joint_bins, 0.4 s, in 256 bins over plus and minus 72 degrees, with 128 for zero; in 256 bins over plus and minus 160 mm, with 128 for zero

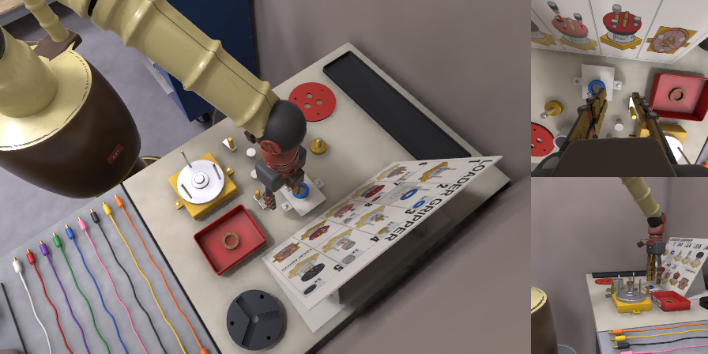R joints -5 34 26 68 0 50 24, 724 58 74, 1 -1 -100, -32 -95 0, 53. Torso joints 255. Base. Camera 851 -189 784, -23 35 -91, 89 45 -5

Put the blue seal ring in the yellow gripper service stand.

123 137 125 119 128 131 134 102 128 128 128 128
